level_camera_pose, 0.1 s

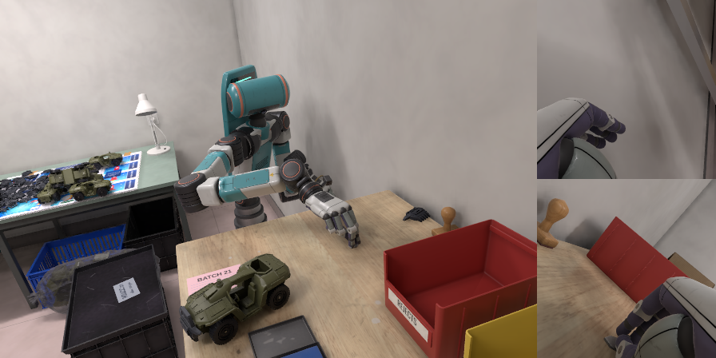R 133 513 736, 25 88 -40, 47 -47 -75, 0, tips 18 53 116, 21 69 123, 4 66 123, -9 32 78, -18 32 70. L 125 744 1324, 0 100 0, -88 0 48, 93, tips 15 10 122, 21 -103 119, 4 -105 123, -13 -106 119, -28 -102 98. Camera 1403, -5 41 91, 99 12 0
R533628434525588460547453425000t500500500i500500500m500500500r500500500l500500500 L531686581500600500412500548093t500500500i500500500m500500500r500500500l500500500

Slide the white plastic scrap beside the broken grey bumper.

R541628444526588461548453426000m500499500r500500499l501500500
